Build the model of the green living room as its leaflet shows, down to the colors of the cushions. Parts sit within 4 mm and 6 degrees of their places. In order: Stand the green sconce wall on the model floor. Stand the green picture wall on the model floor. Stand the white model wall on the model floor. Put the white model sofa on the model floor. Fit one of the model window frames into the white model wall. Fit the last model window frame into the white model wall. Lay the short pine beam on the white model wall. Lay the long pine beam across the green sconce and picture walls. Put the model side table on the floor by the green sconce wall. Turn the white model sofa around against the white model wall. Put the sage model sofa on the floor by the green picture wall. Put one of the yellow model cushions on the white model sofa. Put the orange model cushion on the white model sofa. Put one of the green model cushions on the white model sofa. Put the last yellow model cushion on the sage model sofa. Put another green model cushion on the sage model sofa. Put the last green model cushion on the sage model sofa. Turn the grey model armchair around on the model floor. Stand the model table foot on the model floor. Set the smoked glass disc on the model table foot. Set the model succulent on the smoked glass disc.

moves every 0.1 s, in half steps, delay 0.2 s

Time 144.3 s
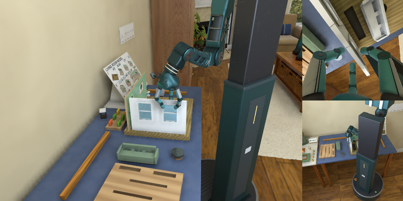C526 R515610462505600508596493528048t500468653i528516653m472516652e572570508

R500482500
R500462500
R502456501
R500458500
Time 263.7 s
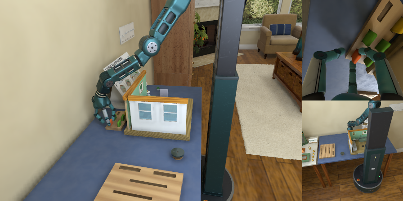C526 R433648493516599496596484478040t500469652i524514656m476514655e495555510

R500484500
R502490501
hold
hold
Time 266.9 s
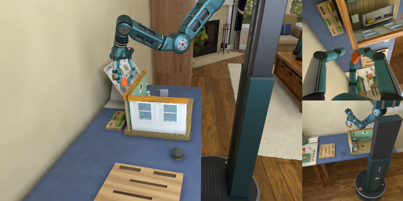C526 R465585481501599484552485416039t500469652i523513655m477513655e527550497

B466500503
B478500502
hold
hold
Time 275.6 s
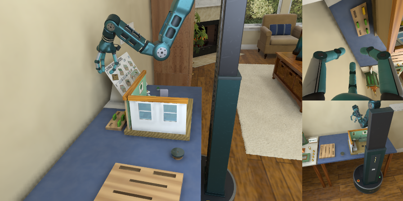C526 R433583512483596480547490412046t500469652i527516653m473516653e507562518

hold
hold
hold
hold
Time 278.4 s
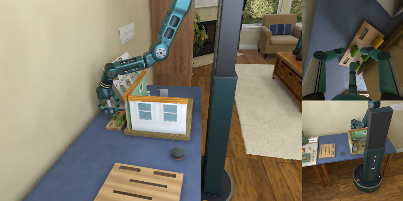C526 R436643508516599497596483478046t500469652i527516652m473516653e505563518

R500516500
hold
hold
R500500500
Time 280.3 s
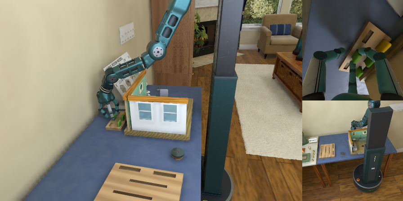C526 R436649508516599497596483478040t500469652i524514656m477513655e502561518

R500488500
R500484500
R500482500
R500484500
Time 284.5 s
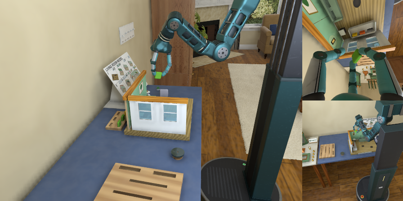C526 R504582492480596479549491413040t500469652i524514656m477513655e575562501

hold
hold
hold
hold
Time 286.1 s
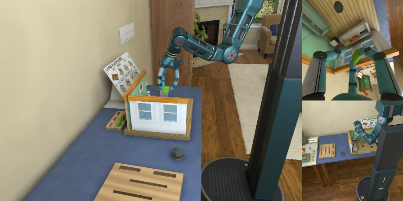C526 R513605486481596479518483403040t500469652i524514656m477513655e587566500

R531592476495538491500
R522578479498532493500
R509560482501522496500
R500542487500514497500
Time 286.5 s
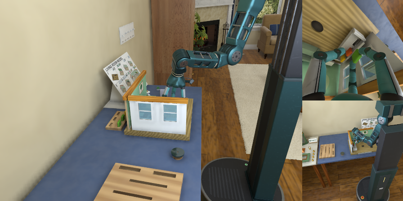C526 R520623481482597481490479403040t500469652i524514656m477513655e590567499

R495520493
R498504499500502500500
R502500501
hold
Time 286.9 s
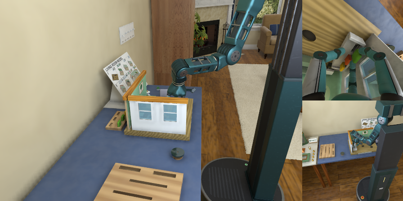C526 R520631478482597483481479404040t500469652i524514656m477513655e588566497

hold
R500510500
R499520502502500501500
R499520502
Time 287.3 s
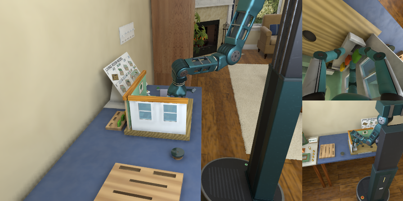C526 R520631478482597483481480404040t500469652i524514656m477513655e588566497

R500514500502500501500
R503508500
R504504498500500497500
R501504498498500493500i497498499
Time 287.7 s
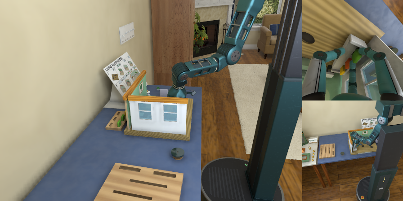C526 R520635479481597484481481404040t500469652i524514655m477513655e588565497

R497506500499498492500i498499500
R497504500499498494500
R500504500500500497500
hold
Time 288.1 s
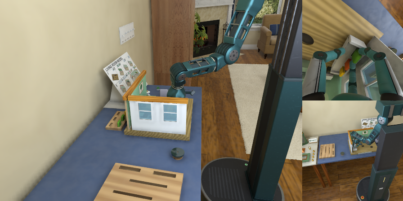C526 R520636478486598483481480404040t500469652i523514655m477514656e585564496

Ri499500500
hold
R500502500
R500496500
R500488500
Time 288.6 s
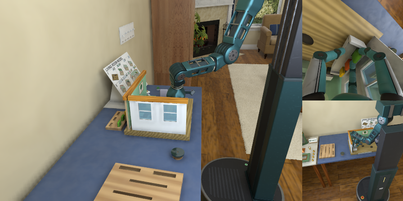C526 R520636478487598483481480404040t500469652i523513655m477513656e585564496

R501482498i498499499
R503484500i497498499m503498499
R502492501
hold
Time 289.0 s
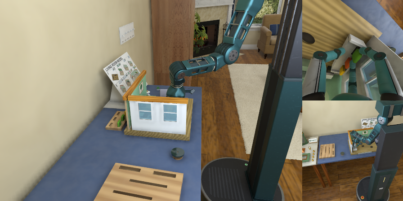C526 R520633478486598483481480404041t500469652i525515656m478513655e586565496

Ri497498499
hold
hold
R500500500501500506500
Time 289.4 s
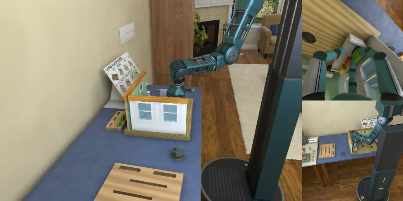C526 R520632479486598483481481404041t500469652i525514656m478513655e586565496

R500500500501500508500
R502502501503500510500
R499500502503498510500
R500500500501498506500
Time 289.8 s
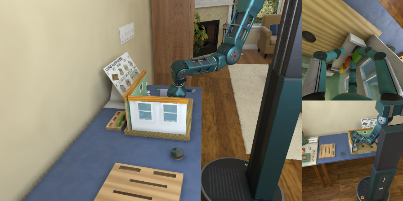C526 R520632478482597484481480404041t500469652i525514656m478513655e587565497

R500500500499500502500
hold
hold
R500506500
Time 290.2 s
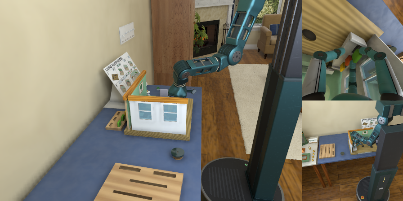C526 R520633479479596484483480404041t500469652i525514656m478513655e589566497

R500512500
R498512499
R500510500
R503506500
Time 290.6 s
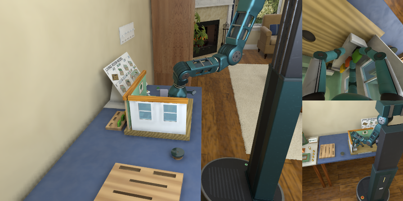C526 R520634479479596484483480404041t500469652i525514656m478513655e589566497

R506504499501498498500
R503506500499498494500
R499508502497500490500i498499500
Ri499500500
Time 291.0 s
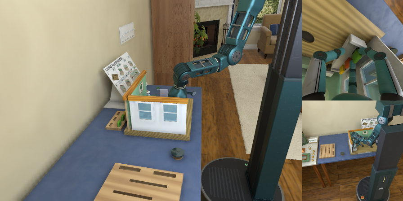C526 R521635478480597484483480403040t500469652i524514655m477513655e589566497

hold
R500504500501500498500m504497499
hold
Ri500500501
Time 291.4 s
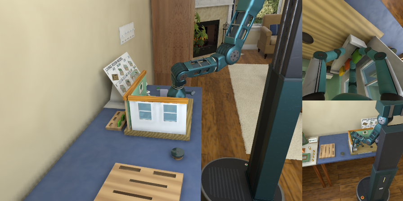C526 R520635478484597482482480404040t500469652i524514655m477513655e587565497

Rm504497498
R500498500m504497498
R500490500
R500484500i498499499m503498499
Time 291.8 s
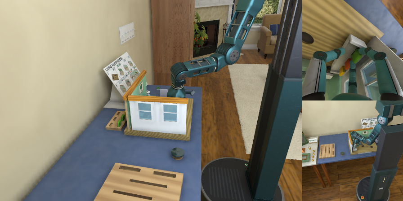C526 R520635479484597483482480404041t500469652i526515656m478513655e586565497

R500484500m501498500
R500490500
Ri498499500
Ri499499500
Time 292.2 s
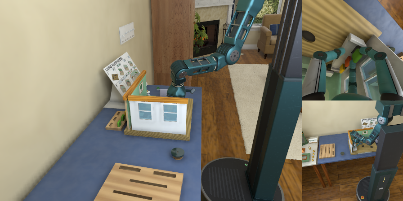C526 R520633479484597483482480404041t500469652i526515656m478513655e587565497

R500500500
hold
R500500500502500504500
R500500500502498507500
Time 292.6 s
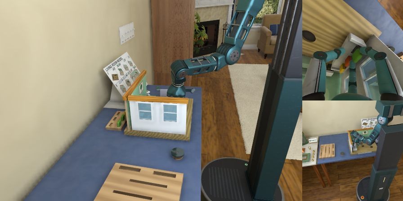C526 R520632479484597483482480404041t500469652i526515656m478513655e587565497

R500500503502498507500
R500502503502500507500
R500500500501500506500
hold
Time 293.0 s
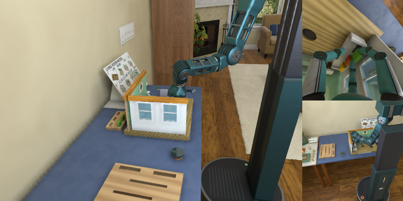C526 R520632479480597484484481403041t500469652i526515656m478513655e589566497

R500500500
hold
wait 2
R500506500500498500500
R500512500498496499500
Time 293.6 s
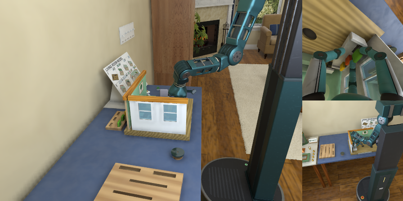C526 R520632479478596484484481403041t500469652i526515656m478513655e590566497

R500512500
R500510500
R503506500
R503504500500500497500
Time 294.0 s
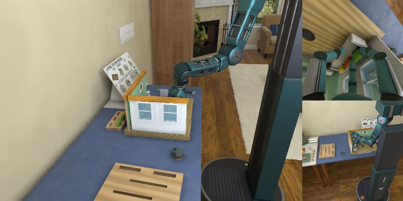C526 R520635479479596483486480403041t500469652i526515656m478513655e590566497

R500506500498500493500
R499506502497500490500i500500501m503498499
R499506502i501500500
hold
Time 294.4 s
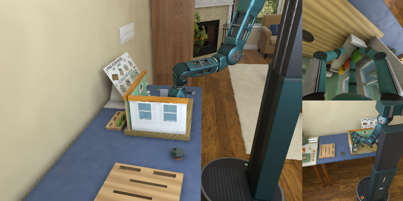C526 R520635479483597482485479403041t500469652i526515656m478513655e588566497

hold
R501498498m502498499
R500490500i500500501
R500484500
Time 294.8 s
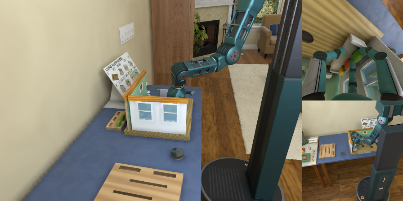C526 R520635479484597482485479403041t500469652i526515655m478513655e587565497

R502482501
hold
R500496500m502498500
R500500500501500498500
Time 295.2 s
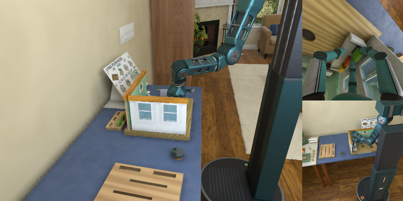C526 R520632479484597482485479403041t500469652i528516657m479512655e588566497

hold
hold
R494500501500496500500
R493500502498494499500
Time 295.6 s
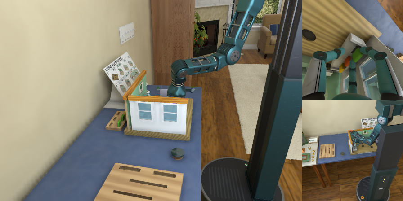C526 R520632479484597482485480403041t500469652i528516657m480512655e587565497

R496504502498496499500
R497510500
R498512499
R500510500
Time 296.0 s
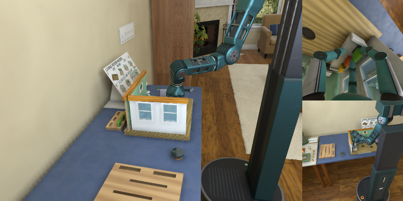C526 R519633479486597481488480403041t500469652i528516657m480512655e586565497

R503506500
R506502499
hold
R501500498
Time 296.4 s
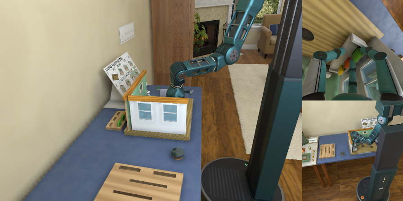C526 R520635479485597481488480403041t500469652i528516657m480512655e587565497

hold
hold
R500500500500498497500
R500502500498496493500
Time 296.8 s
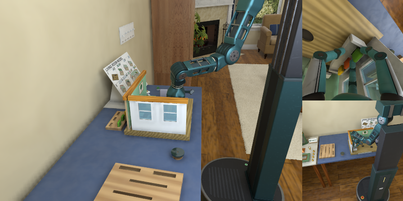C526 R520635479485597481488480403041t500469652i528516657m480512655e587565497

R500502500498498493500
R499502502498500493500
R499504502499500494500
R499504502
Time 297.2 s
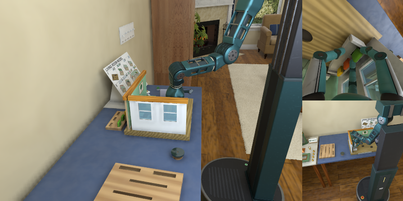C526 R520635479490597480488479403041t500469652i528516657m479512655e585564497

hold
hold
R500504500
Ri499499500
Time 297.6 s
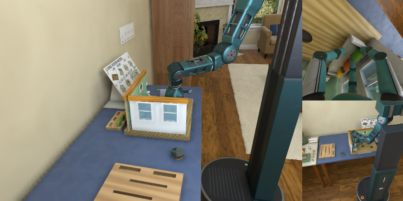C526 R520636479491598480488479403041t500469652i528516657m479512655e583564497

hold
R500504500500500500500
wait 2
Ri503502500m501500500
Ri505503500
hold
